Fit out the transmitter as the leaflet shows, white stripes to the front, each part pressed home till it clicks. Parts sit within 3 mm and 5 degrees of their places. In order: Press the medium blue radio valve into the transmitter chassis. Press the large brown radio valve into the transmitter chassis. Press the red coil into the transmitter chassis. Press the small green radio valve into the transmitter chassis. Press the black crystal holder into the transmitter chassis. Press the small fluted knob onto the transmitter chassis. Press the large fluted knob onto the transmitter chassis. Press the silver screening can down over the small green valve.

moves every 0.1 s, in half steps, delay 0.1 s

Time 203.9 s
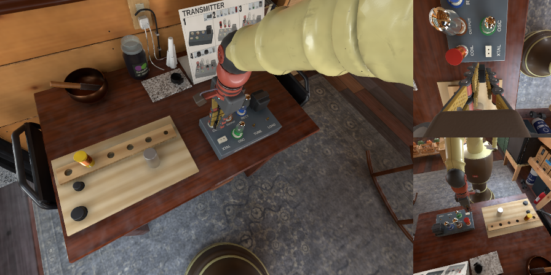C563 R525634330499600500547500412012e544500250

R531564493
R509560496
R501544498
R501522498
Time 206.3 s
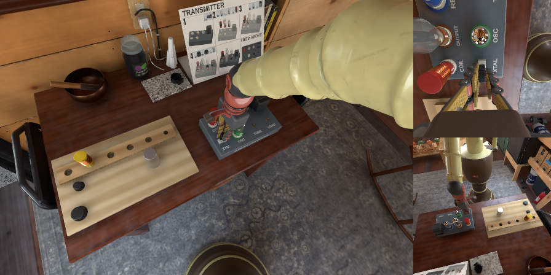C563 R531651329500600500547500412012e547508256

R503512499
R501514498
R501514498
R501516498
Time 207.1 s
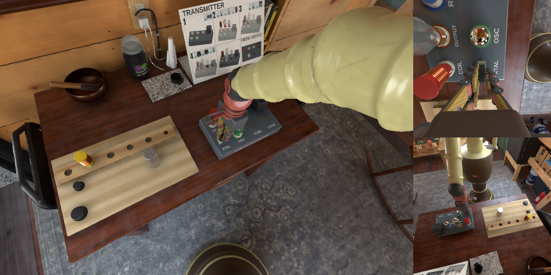C563 R531654329500600500547500412012e546511257

R501502498
hold
hold
hold
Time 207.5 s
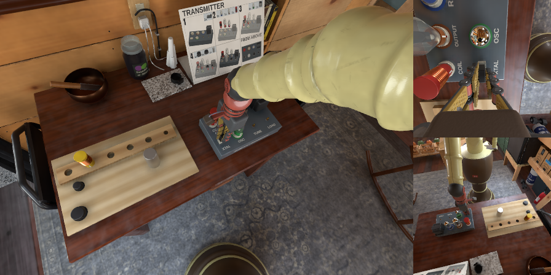C563 R531654329500600499547499412012e546511257

hold
hold
R501500498
R501498498
hold
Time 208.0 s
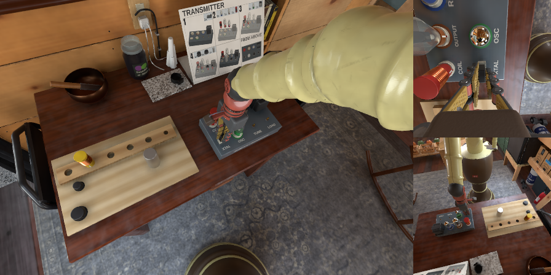C563 R531654329500600500547500412012e546510257

hold
R501498498500500500515
hold
hold
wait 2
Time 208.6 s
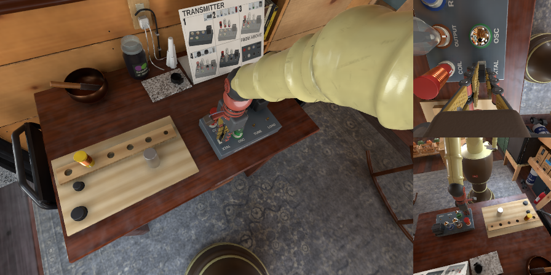C563 R531654329500600500547500412012e546510257

hold
hold
hold
hold
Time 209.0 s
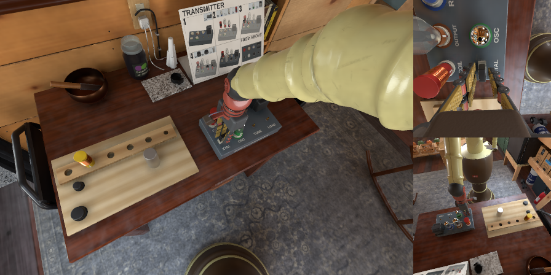C563 R531654329500600500547500412027e546510257

hold
R503474499
R503444499
R500408500
R498398495500496500522
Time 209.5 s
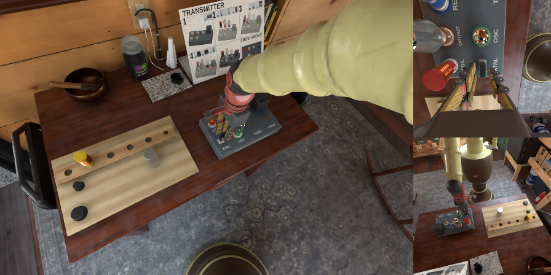C563 R531649329500600500547500412027e547507255

R486406493500482500500
R474432489500470500500
R466462487497462501500
R465480486497460501500
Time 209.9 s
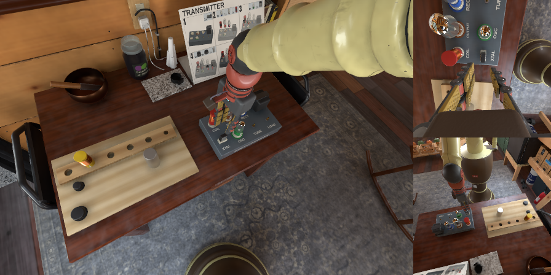C563 R527629327500600501559501419037e547496247

R465490486498458499500
R465492486500460500500
R465496484500460500500
R465500484499460502500
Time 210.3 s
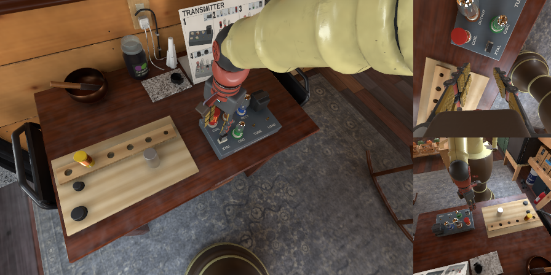C563 R519627325500600500580500440049e543495245

R465504484499460502500
R466506487499460502500
R466506487500460500500
R465506486502460501500
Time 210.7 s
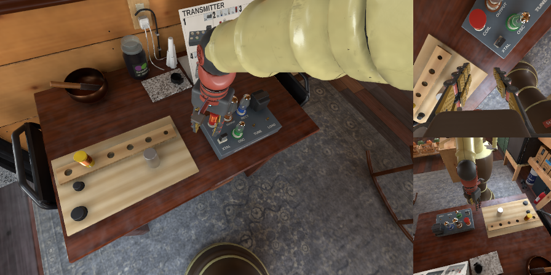C563 R513628322500600500592500461049e540495243

R465506486502460501500
R465508484499460502500
R466508487499460502500
R466508487500460500500
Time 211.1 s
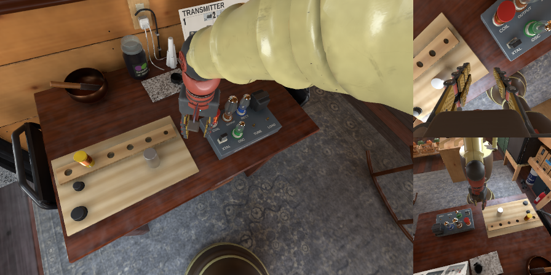C563 R504629319500600500600500493049e536495243

R465508486500460500500
R465508484500460500500
R465508484499460502500
R467508485499460502500
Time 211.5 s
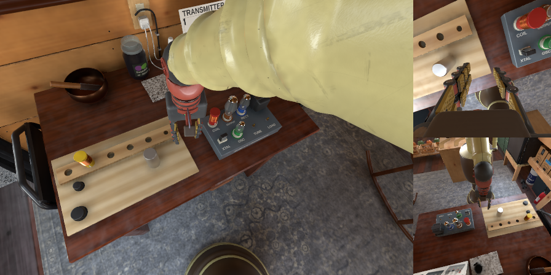C563 R497630316501600500598499521049e532496242

R467508485500460500500
R465508486502460501500
R465508486502460501500
R465508484499460502500
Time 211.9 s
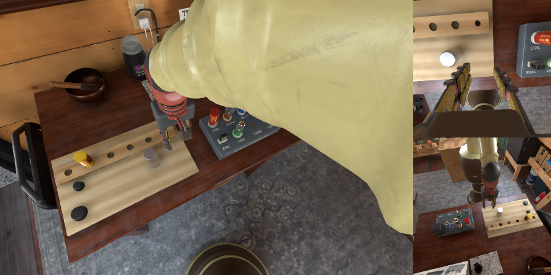C563 R489632314500600500588499548049e528497241

R467508485499460502500
R466506487499460502500
R465508486500460500500
R465508486500462500500
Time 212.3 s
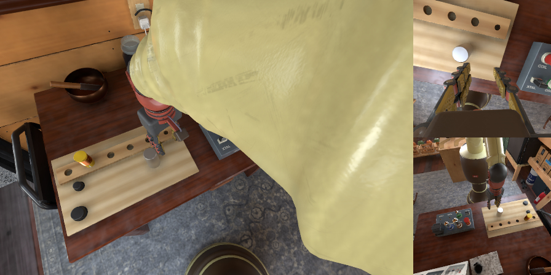C563 R482633311500600500571500571049e524499241

R465508484500460500500
R466506487501460503500
R466506487501460503500
R466508487500460500500
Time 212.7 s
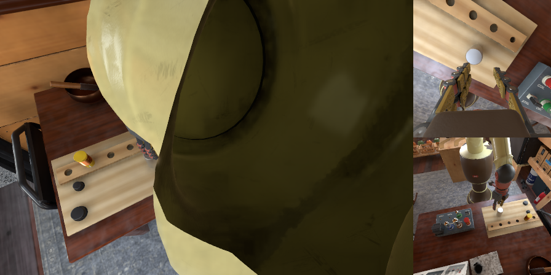C563 R475635308500600500548500588049e520500240

R465508484500460500500
R465508484500460500500
R465506486499460502500
R468506488499464502500
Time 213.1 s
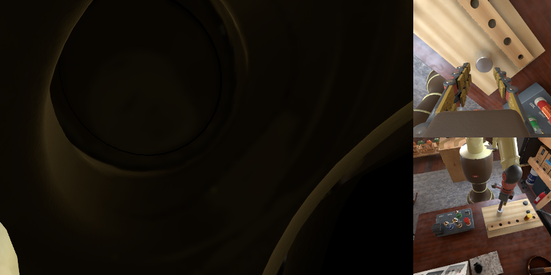C563 R467637306501600500521500598049e516502239

R480506492502476501500
hold
hold
hold
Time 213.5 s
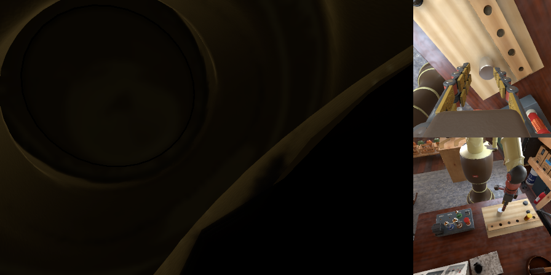C563 R463637304500600501507499600049e513503238

hold
hold
R488502493499484502500
R473506488499468502500
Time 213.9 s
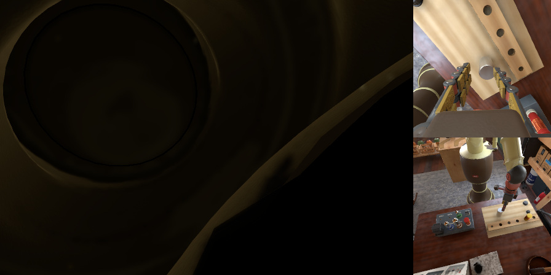C563 R463637304500600501507499600049e513503238

R465508484500460500500
R465508484500460500500
R465506486500460500500
R466508487500460500500
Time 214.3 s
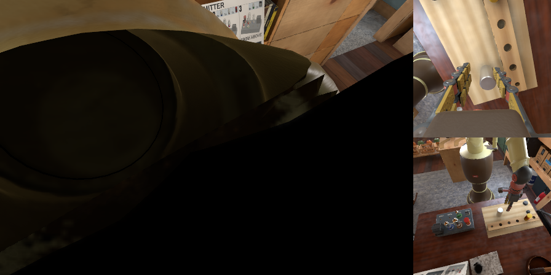C563 R456639302500600500479500598049e510505238

R465508484500460500500
R465506484499460502500
R465506486499460502500
R466508487499460502500
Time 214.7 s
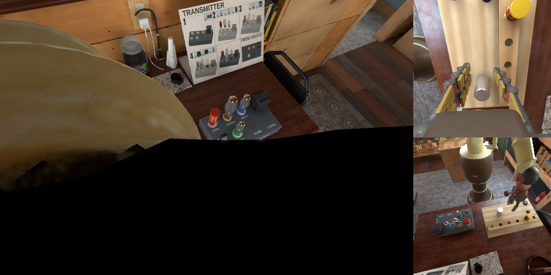C563 R448640299500600500452500588049e506508237

R466508487502460501500
R465506486502460501500
R465508484500460500500
R465508484499460502500
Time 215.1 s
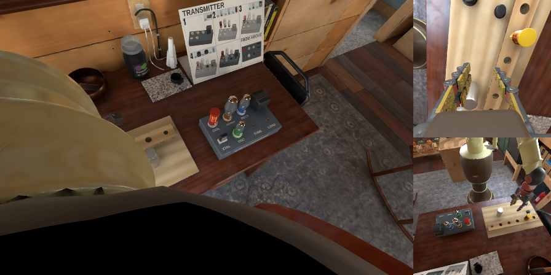C563 R441642296500600500429500571049e501510236

R467508485499460502500
R467506485499460502500
R466506487500460500500
R465508486502460501500
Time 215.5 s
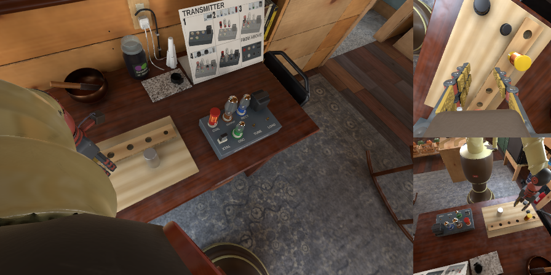C563 R433643294500600499412500548049e497514235

R465508486502460501500
R465506486499460502500
R466508487499460502500
R465510484499460502500
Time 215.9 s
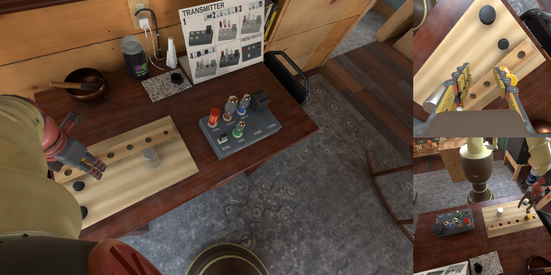C563 R426645291500600500402500521049e493517234

R465510484502460501500
R465512484500462500500
R465512486500460500500
R466516487499460502500
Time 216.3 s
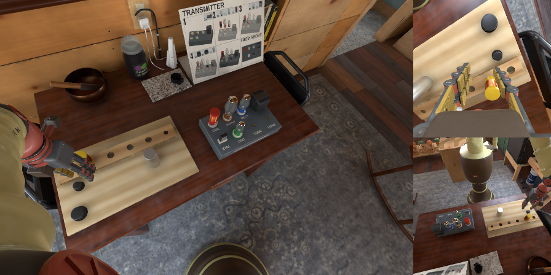C563 R418647288501600500400501493049e488521233

R466518487501460503500
R467522485501462503500
R469524486502466501500
R477528488500470500500
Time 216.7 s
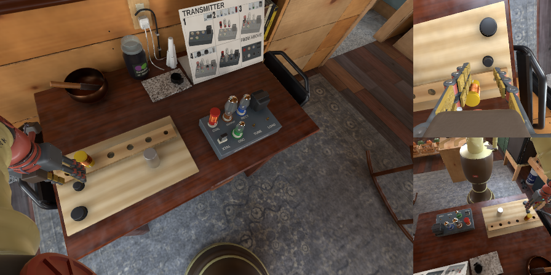C563 R411651285500600500406500466049e484527232

R483530493499478502500
R491530495499486502500
R497520496
hold
